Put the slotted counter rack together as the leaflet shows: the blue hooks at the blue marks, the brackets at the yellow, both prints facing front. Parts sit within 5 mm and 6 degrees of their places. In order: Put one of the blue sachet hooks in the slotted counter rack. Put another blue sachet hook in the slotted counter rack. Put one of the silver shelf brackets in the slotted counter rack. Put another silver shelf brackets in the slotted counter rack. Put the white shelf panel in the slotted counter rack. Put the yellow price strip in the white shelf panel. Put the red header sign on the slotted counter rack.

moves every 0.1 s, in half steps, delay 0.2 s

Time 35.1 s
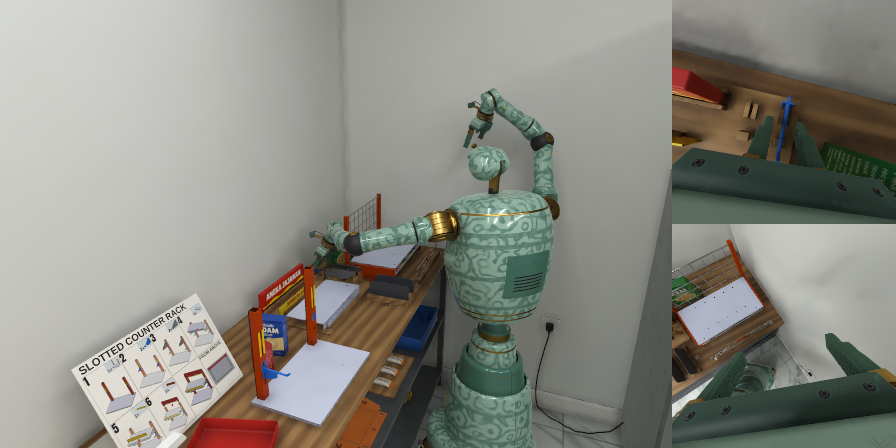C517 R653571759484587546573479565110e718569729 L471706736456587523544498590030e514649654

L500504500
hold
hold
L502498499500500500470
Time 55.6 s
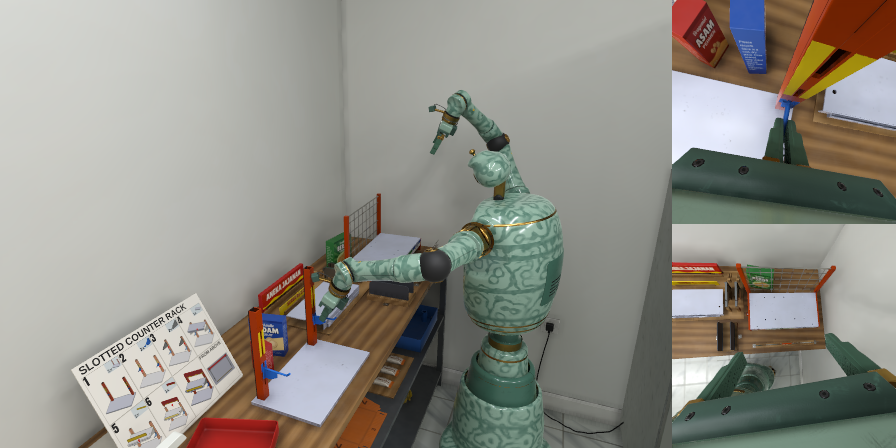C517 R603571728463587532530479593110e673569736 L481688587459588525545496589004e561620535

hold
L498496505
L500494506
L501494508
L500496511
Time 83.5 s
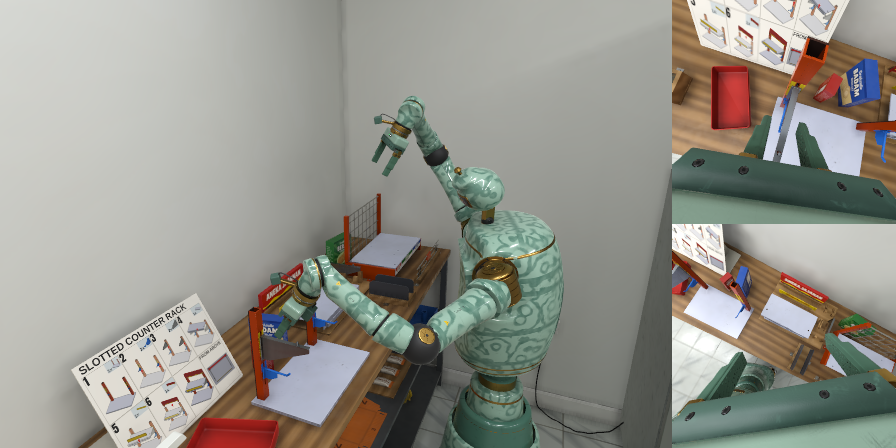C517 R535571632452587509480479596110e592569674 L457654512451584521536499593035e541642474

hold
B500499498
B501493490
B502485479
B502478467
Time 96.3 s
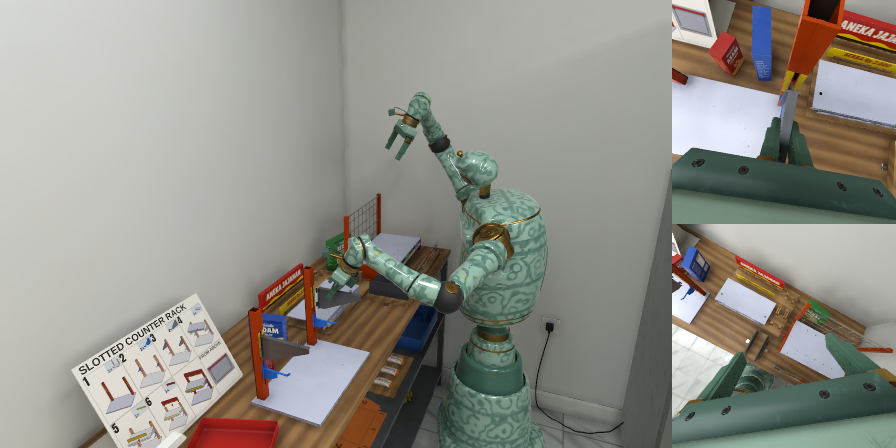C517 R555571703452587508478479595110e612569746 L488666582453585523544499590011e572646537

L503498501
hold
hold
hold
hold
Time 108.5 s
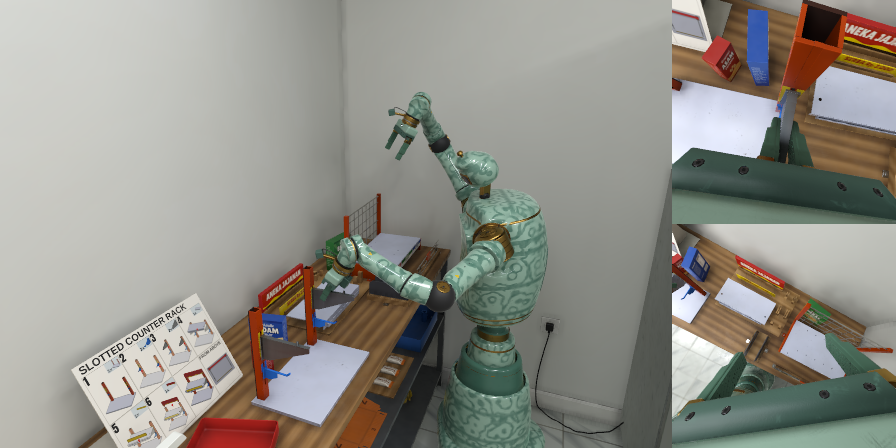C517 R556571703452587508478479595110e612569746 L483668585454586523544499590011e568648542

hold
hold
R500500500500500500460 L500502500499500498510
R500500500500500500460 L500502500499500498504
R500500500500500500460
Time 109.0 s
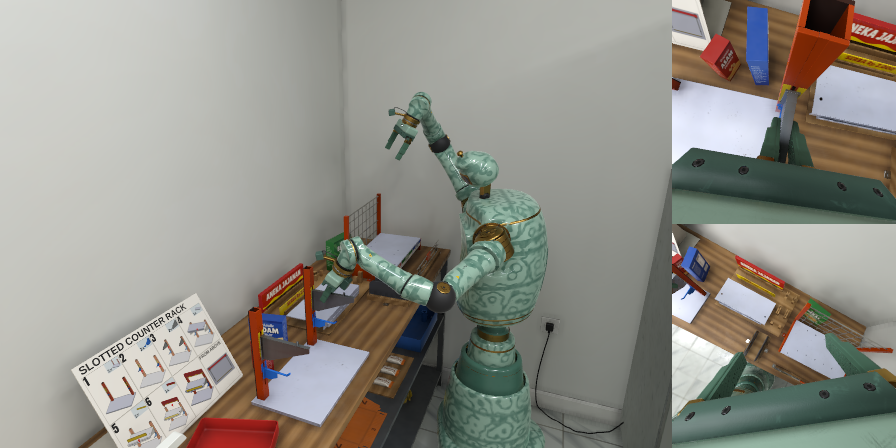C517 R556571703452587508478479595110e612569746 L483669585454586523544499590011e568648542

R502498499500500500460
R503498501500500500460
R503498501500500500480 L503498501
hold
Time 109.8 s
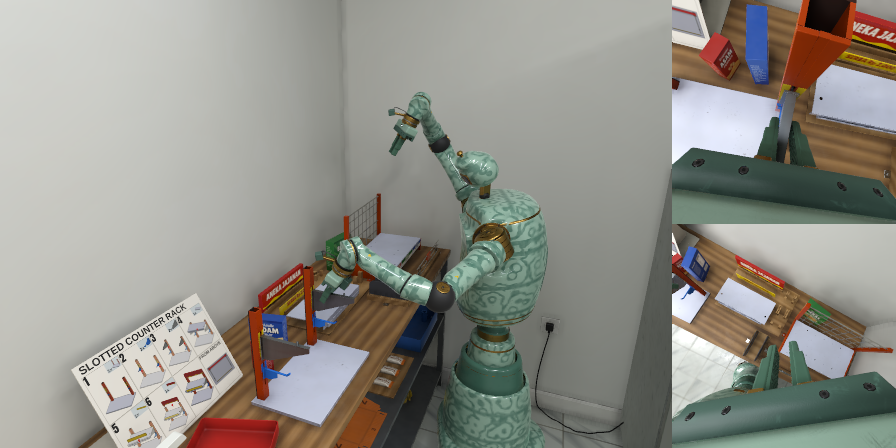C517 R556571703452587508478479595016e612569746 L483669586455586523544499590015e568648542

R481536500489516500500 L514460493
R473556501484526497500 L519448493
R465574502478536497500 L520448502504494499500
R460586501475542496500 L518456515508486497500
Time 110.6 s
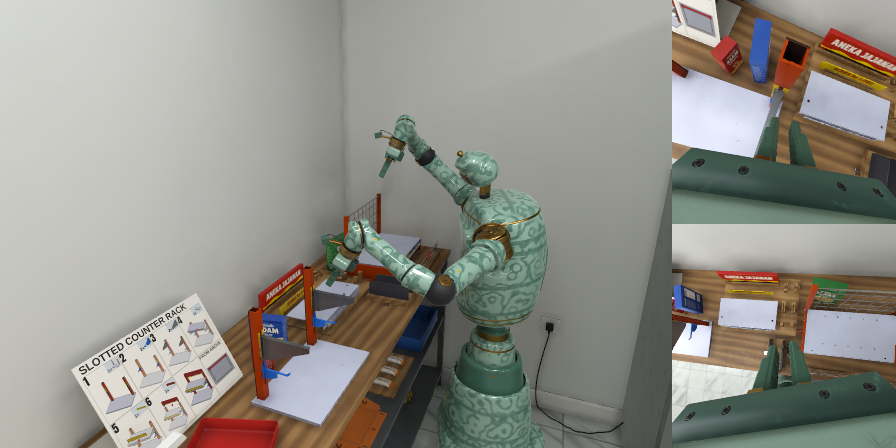C517 R543596703457590505519503598016e598584753 L489655589453585522530492595015e567642541

R464596496478548499500 L488536562523452494500
R464596496481548500500e471562508 L483546559523452492500
R464596496481550500500e476554504 L478552552523452492500
R466596495482550502500 L472558548523452494500
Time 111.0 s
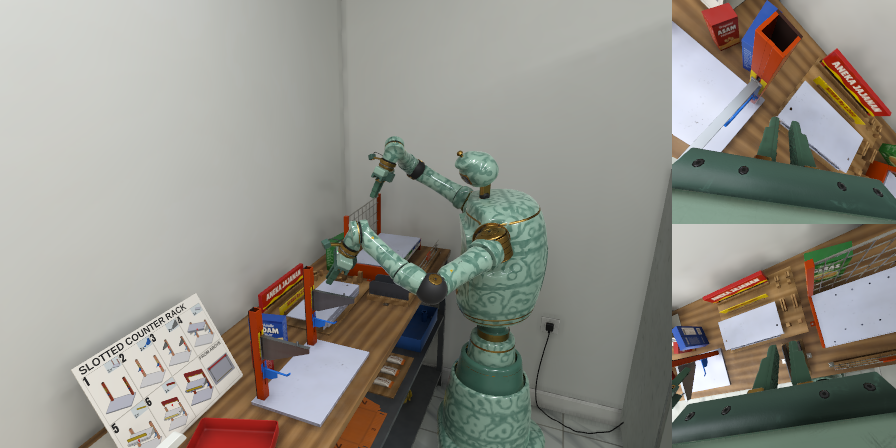C517 R535617702461592505553518583016e589599755 L487661603451585520495474596015e563644546

R468596492484550503500 L468564541523452494500
R466598493485550505500e480560497 L463570534523452494500
R466598495486550507500e483550493 L456576526523452494500
R468594494486550509500e487540494 L454576519523452494500
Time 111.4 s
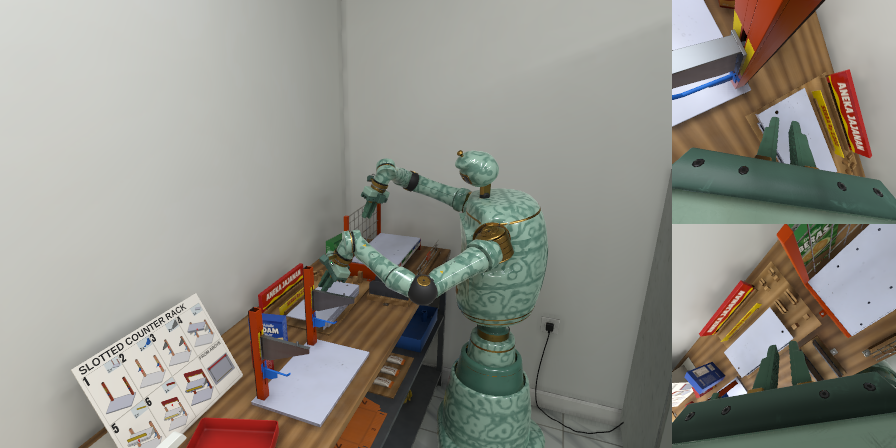C517 R527639701462592508579528554016e583612755 L480675613449584517460459582015e558649556

R468594494487550511500e488532489 L452576509521454495500
R468594494488550513500e490526489 L453568498518460496500
R468594494486550515500e488526485 L461556493514472497500
R464596496486550515500e487526481 L472546487509482497500
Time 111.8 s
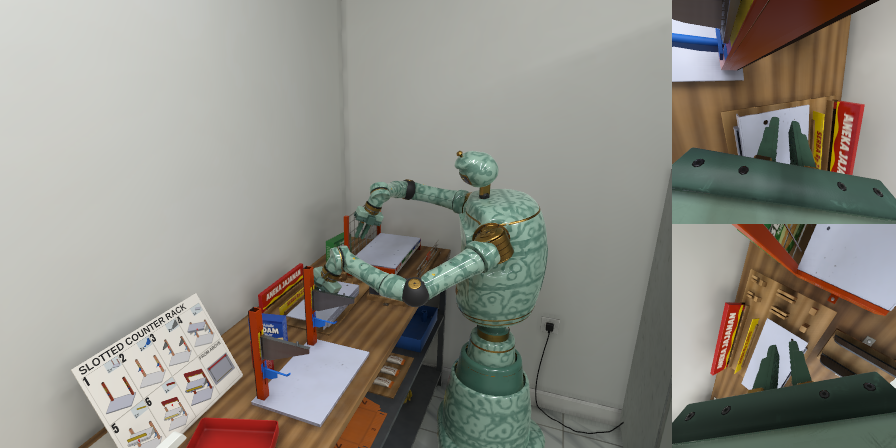C517 R519660700460591513591538518016e580621753 L469691616449585513433451555015e555656566

R461598493486546515500e482536474 L480536490
R459596493486544515500e484554474 L487536494507502495500
R464590494488536515500 L492526494
R471578495491528512500 L495516498
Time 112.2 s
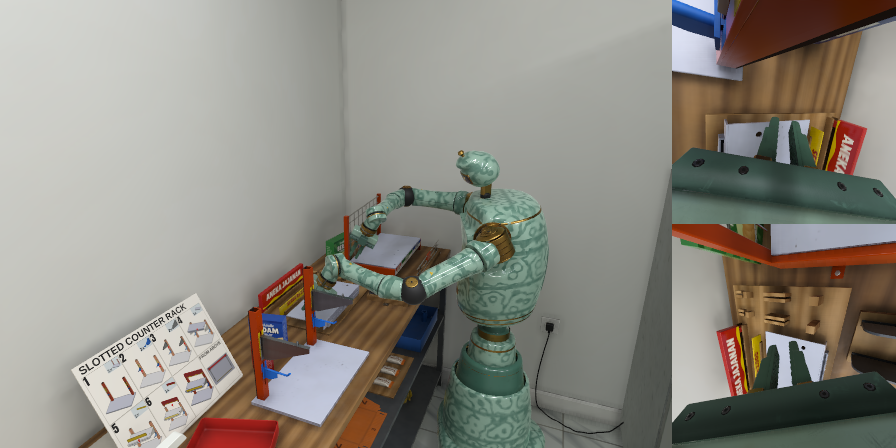C517 R512681699456588519586547480016e577628748 L465698616446584507426449544015e554659573

R477562500496518508500 L497516497
R481546500
R487530500 L496512495507508491500
R493518498
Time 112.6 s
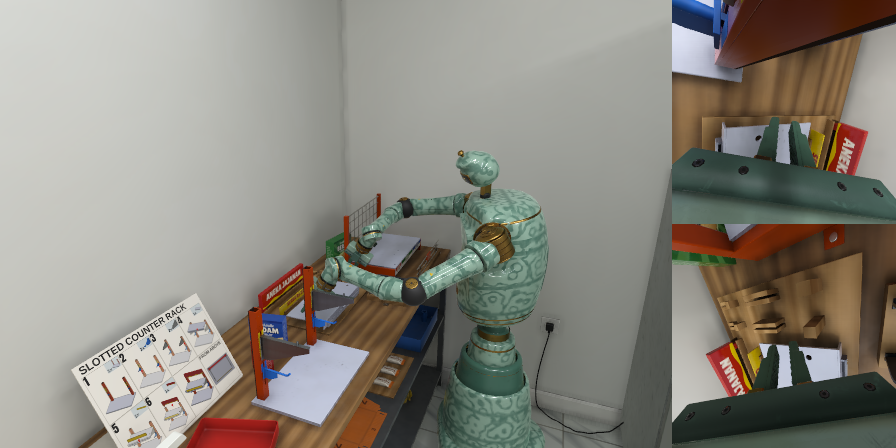C517 R506697698454586523577551463016e575640743 L464699616445583507427448543015e554660573

R495508498498500501500
R496506499
hold
hold
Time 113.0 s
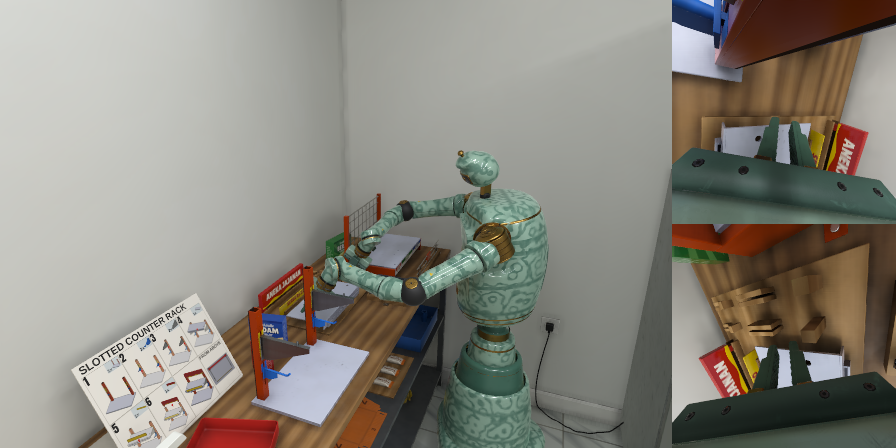C517 R505700698453586522577552462016e575643742 L464699616445583507426448543015e554660573

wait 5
R494502496
hold
hold
hold
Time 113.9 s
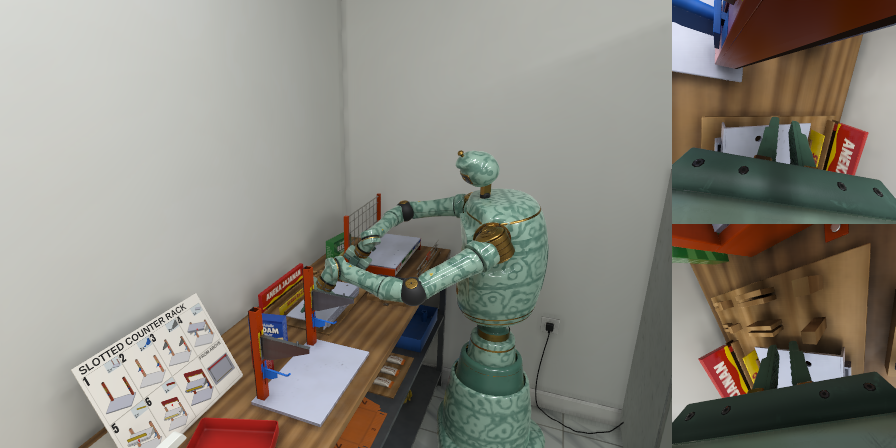C517 R505701698453586522577552462016e575644742 L464699616445583507426448543015e554660573

R489510498 L491524499511512490500
R480522498 L485538501514514486500
R477536500 L481556500516516486500
R477544500 L480568498516516484500
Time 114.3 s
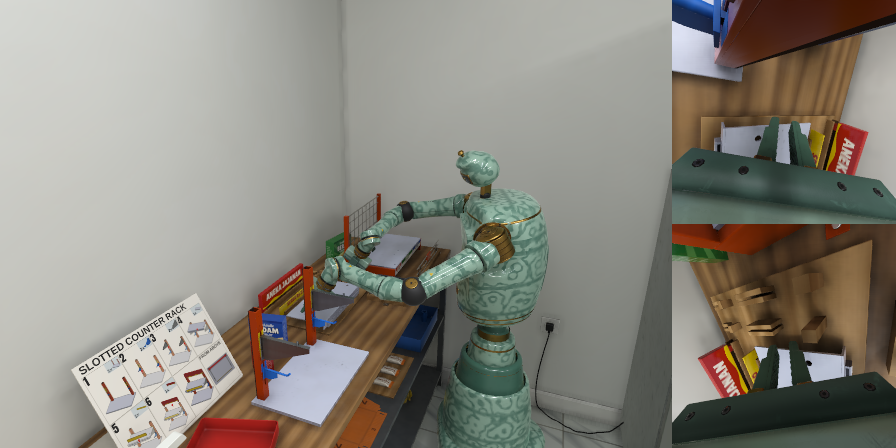C517 R504701698453586522577552462016e574644741 L464700616445583508427447543015e554660573

R480542498e497512486 L482570498
R484532497e496498489 L489554500514514486500
R490516495 L498534501
R493512492 L504524505
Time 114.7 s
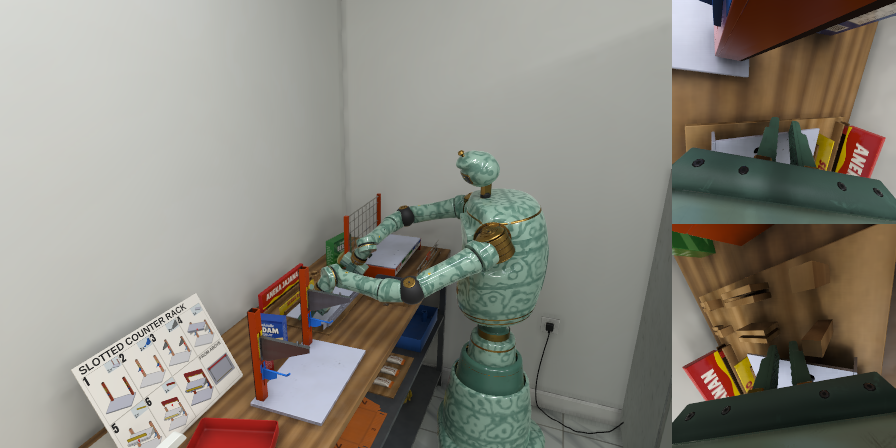C517 R500710699454586522577551462016e574649738 L460709618446584510427448543015e554661579

R490512484 L506524511
R486512477 L510524518
hold
L509522520
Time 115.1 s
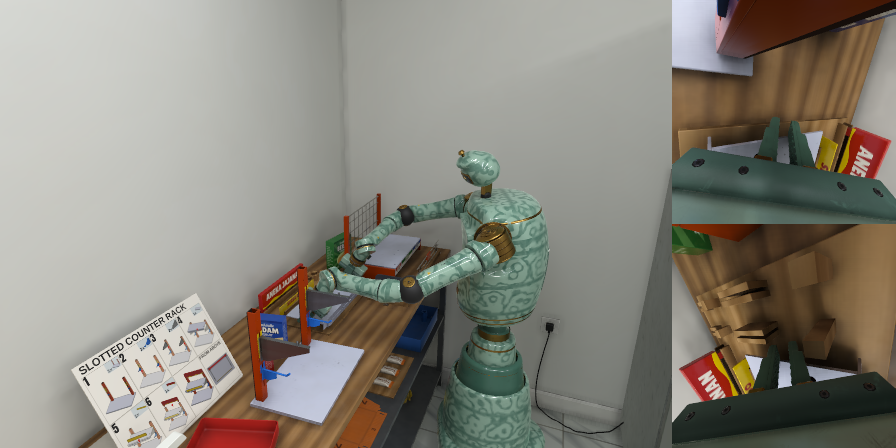C517 R500710698454586523577551461015e573648736 L460710618447584512426447543014e553662580

R488512477
L509522520
hold
R493508481 L514518523
R499502485 L519512525
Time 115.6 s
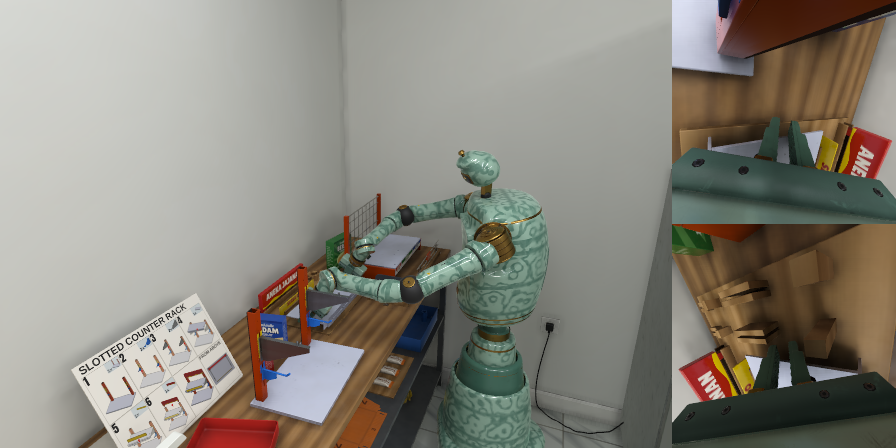C517 R500710699454586523577551462015e573647736 L460710618447584512426447543014e553662580

R506498492 L523508530
R510492499 L525502536
R509484501 L525492536
R508478499 L523484534
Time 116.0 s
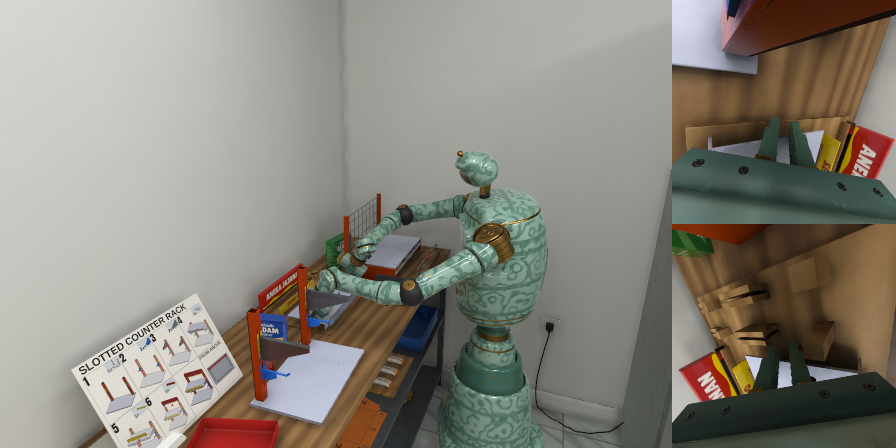C517 R501710699455586523577551462016e574647738 L462710618449585514426449543015e554662578

R511470494 L521472531
R511464490 L522468526
R508462487 L521466522
R505468483 L517470519
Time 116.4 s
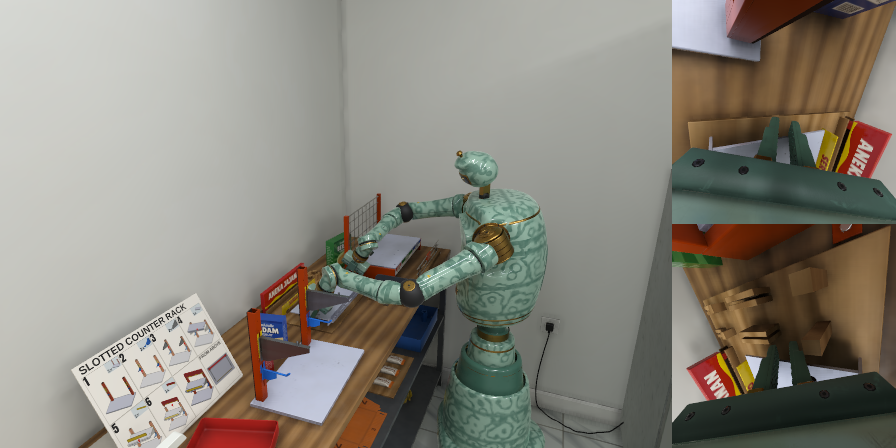C517 R503706702455586524577551462016e575645742 L465707621451586515425449543015e554662577

R501478485 L513480519
L511490519
R497492486
hold
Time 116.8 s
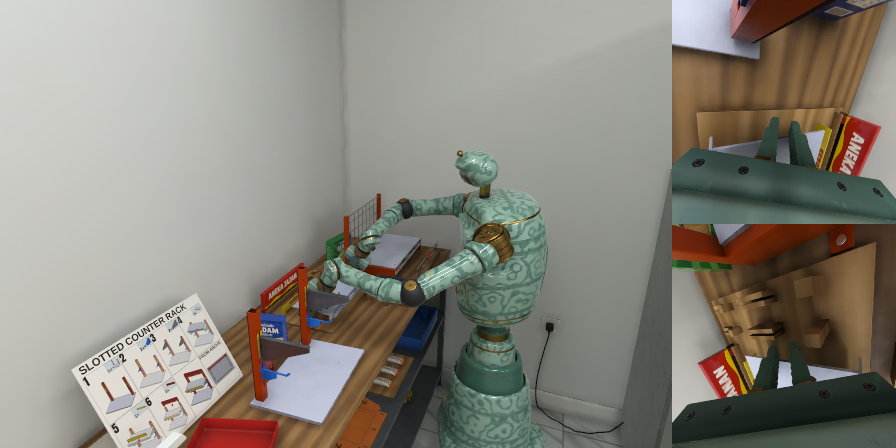C517 R505702702454586524577551462016e575642744 L466703621451586516425449543015e554661575

R497490484 L509494518
R498482484 L509484520
R502470487 L511470519
R511450490 L523450522
R523432492496500501500 L531432523
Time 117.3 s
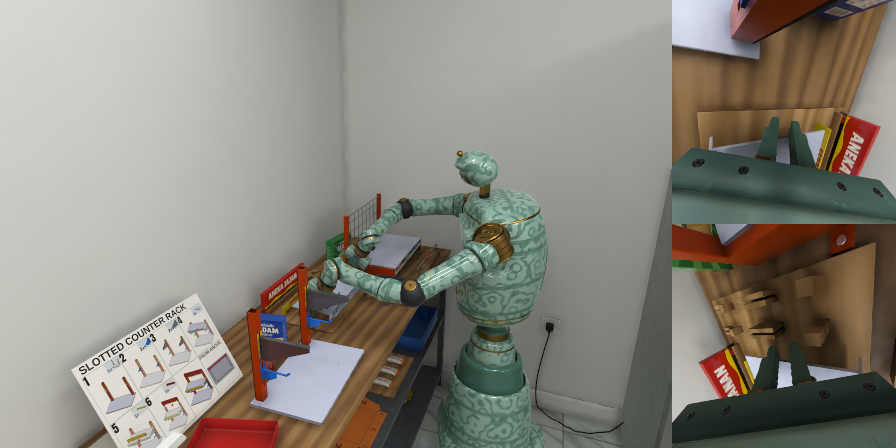C517 R505701702455586524577551462016e575641744 L466702621451586516425449543015e554661574

R533418492496502501500 L535420526504508499500
R540412492 L535414528504512499500
R542412494498504501500 L534410530506514498500
R543412495498506501500 L532408531506514498500
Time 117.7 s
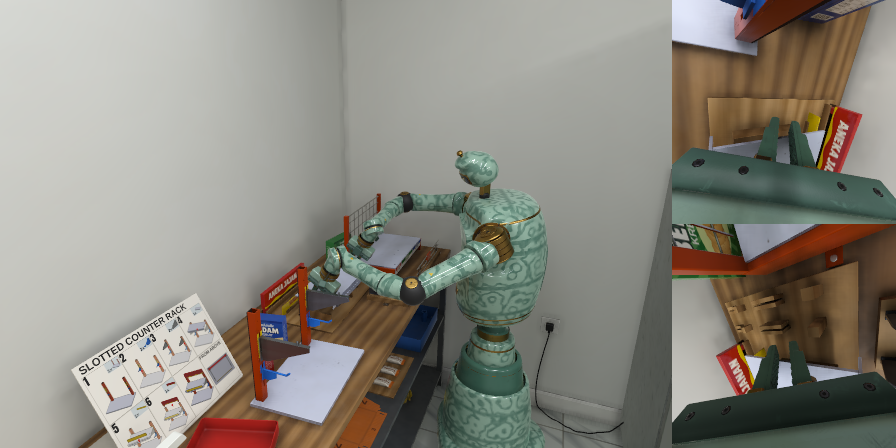C517 R510689703455586524577551461016e577633749 L470690622451586516425449543015e554657571

R541410496499508503500e515434514 L530410532504514501500
R544408497499508503500 L527410533504514501500
R544408497498508501500 L525408534504516499500
R544410499498510501500 L522408537504516499500
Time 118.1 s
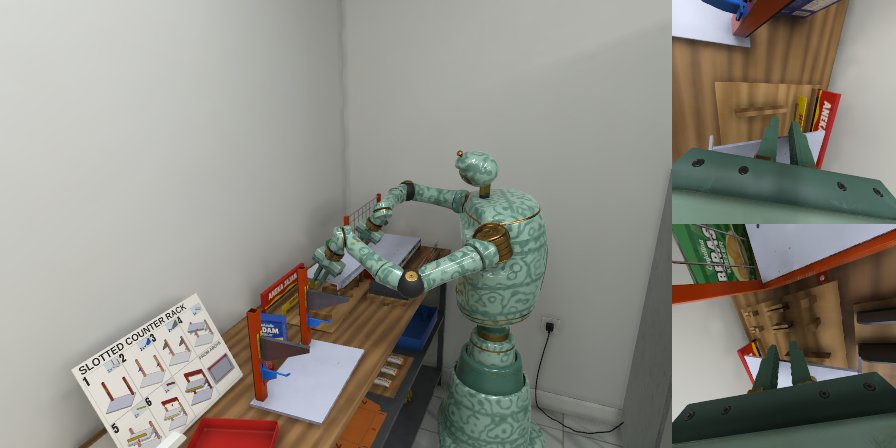C517 R520671704456586526574552457016e580621753 L476671626452585520428449547015e552650569

R547410500499512503500 L519410542504518499500
R547410500499514503500 L518410545504520499500
R546418503498516501500 L514416550504524501500
R544430505498516501500 L509428554504524501500
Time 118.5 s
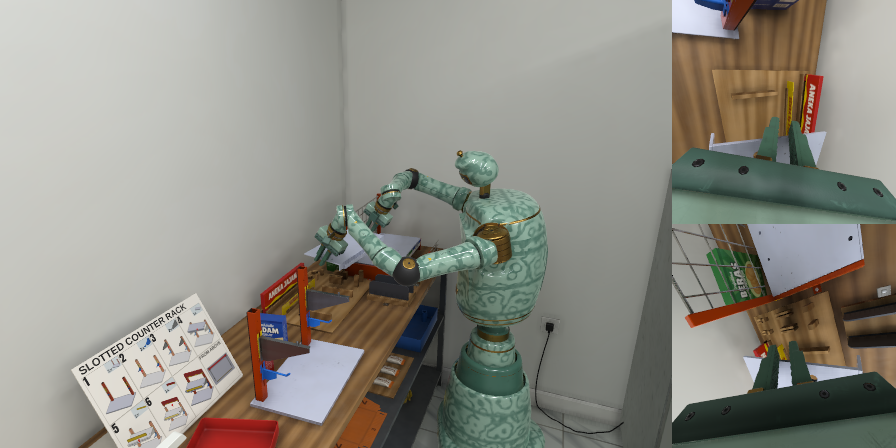C517 R530652705458585530570552451016e584608754 L479653631454585524432448553015e549640573

R536452506499514503500 L508450552504520501500
R525472504501510502500 L506470542503516501500
R511486500 L506484528502512499500
hold
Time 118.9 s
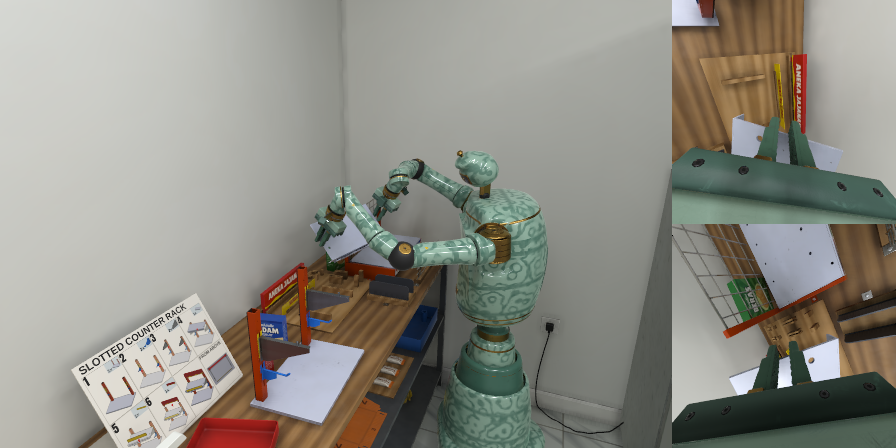C517 R540639707462586535563552442015e589598755 L479639641457585531440448560015e547631581

hold
R498496494499498503500
hold
B500501501
B503508509
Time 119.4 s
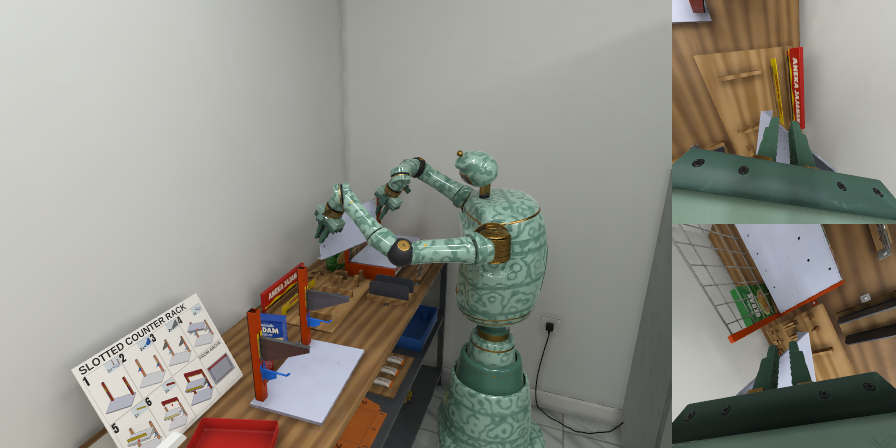C517 R541638708463586536562552441015e590596755 L479638643458585532442448562015e547630584

B507521522
B511535535
R493494481 B514546546
B515552552
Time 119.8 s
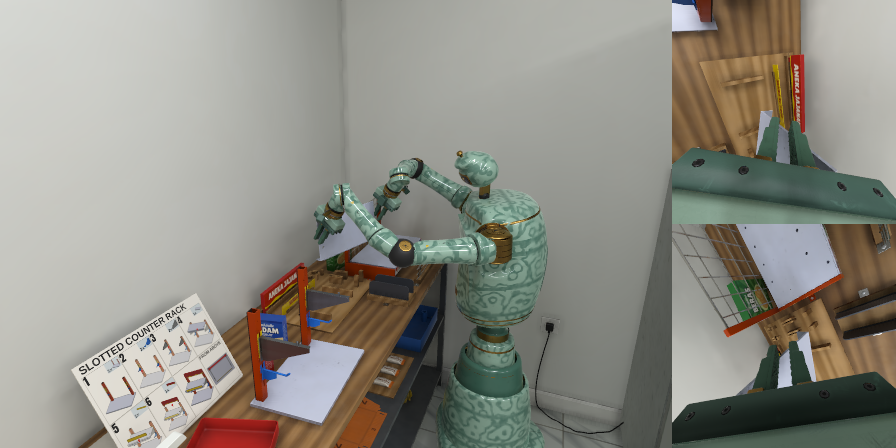C517 R538638702462586535563551442015e584596749 L478637635457585530440448561015e546630576

B515552552
B514546547
B512536537
B507522523
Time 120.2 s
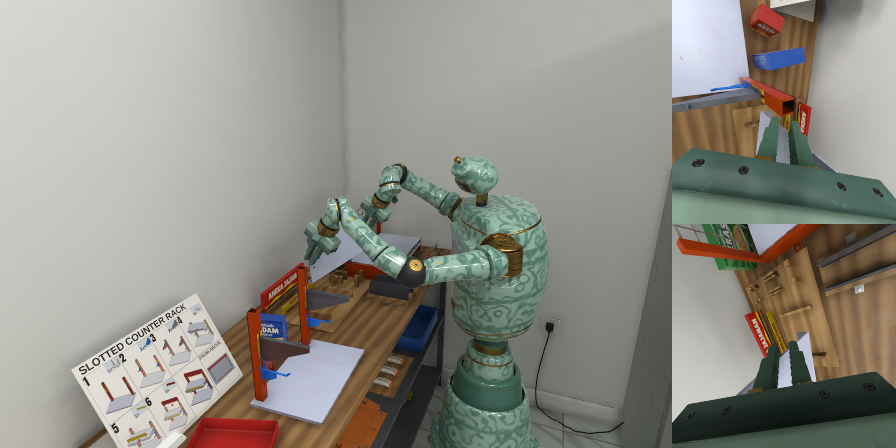C517 R522638663458586530571551452016e561596718 L472638588453585525432448551015e549630542

B504510511
B504505506
B507508510
B511513516
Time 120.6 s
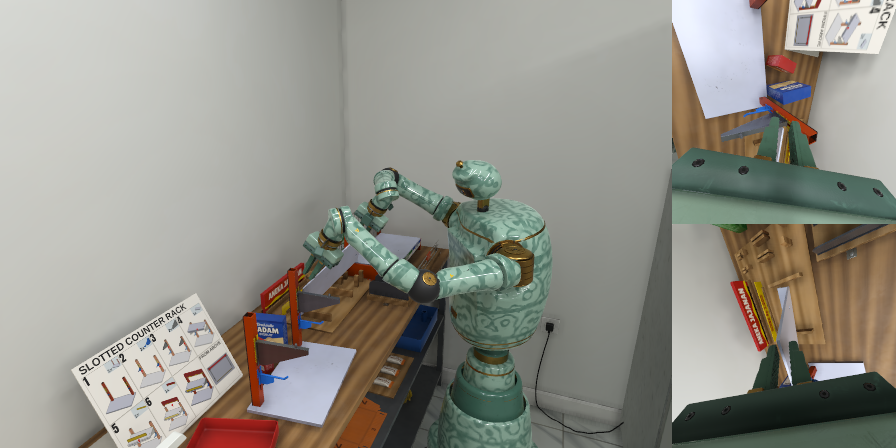C517 R515638641455585526575552459016e551596700 L472638564452585523429447546015e552630524

B515518522
B518522527
B520524530
B521526532
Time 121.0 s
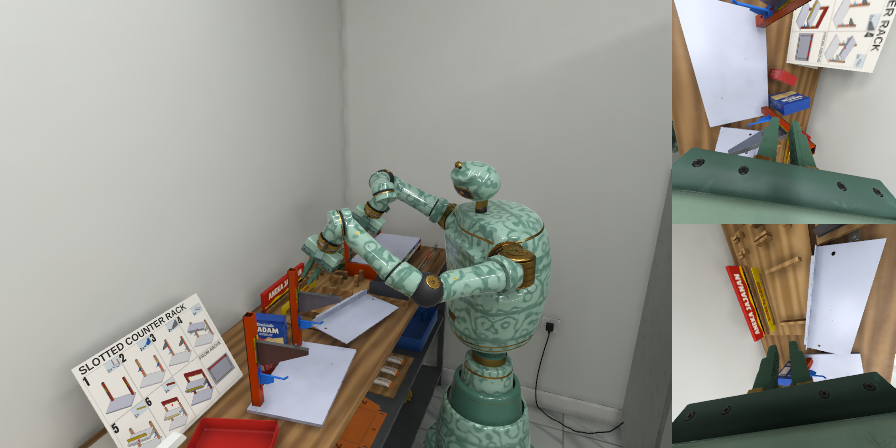C517 R510637631453585522577552462016e543596690 L471637552451585520427447543015e553630514

B521527534
B521526534
B521525532
B519523528
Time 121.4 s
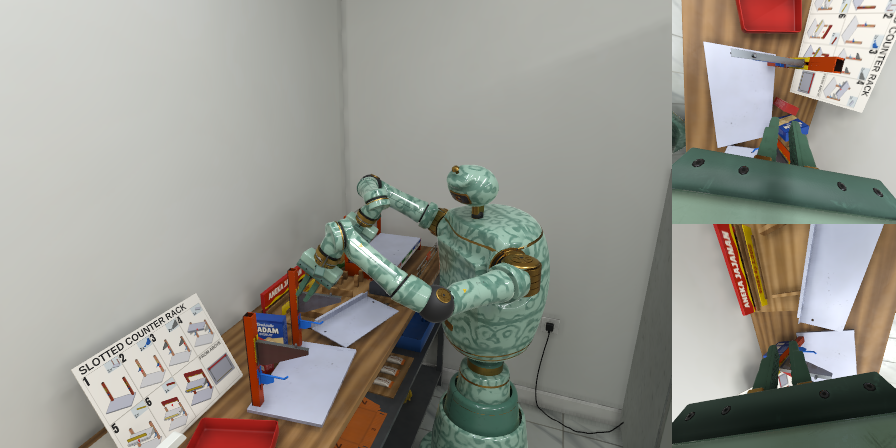C517 R502637607451585518580552470016e528596669 L470637524449585515423447536015e555630495

B515519523
B512515518
B508510513
B504504506
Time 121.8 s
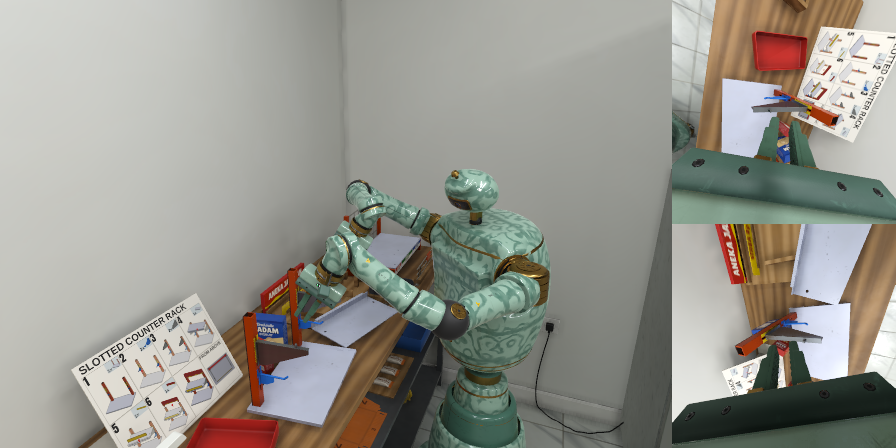C517 R495637584450585514582552477016e517596649 L471638499448585511420447529015e558630478

hold
hold
hold
hold
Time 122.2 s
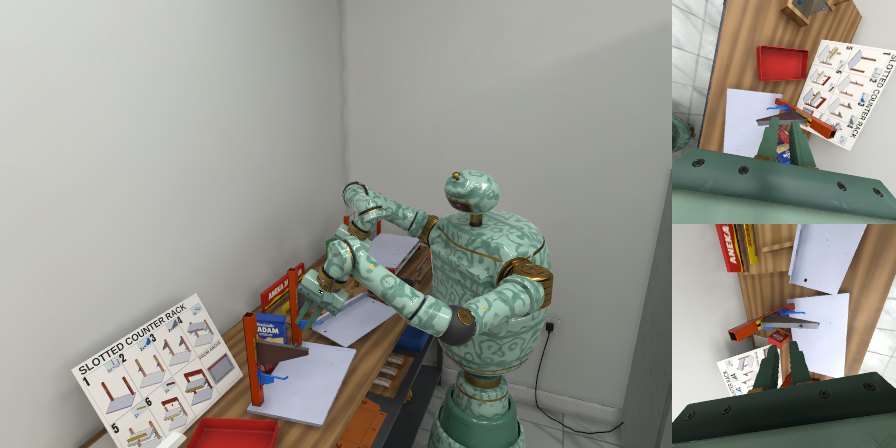C517 R494637578449585513583552479016e514596643 L472637493448585510420447527015e560630473

hold
hold
hold
B496503493
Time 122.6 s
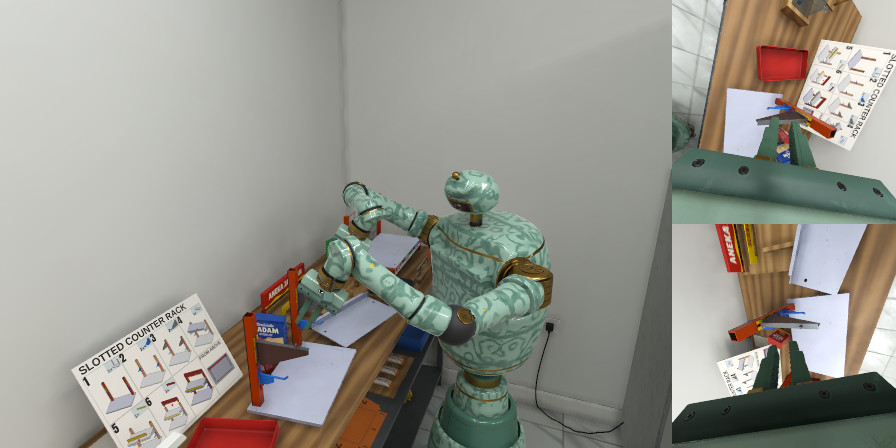C517 R494637578449585512583552479016e514596643 L472637493448585510420447527015e560630473

B488511480
B479519465
B472525452
B469529446
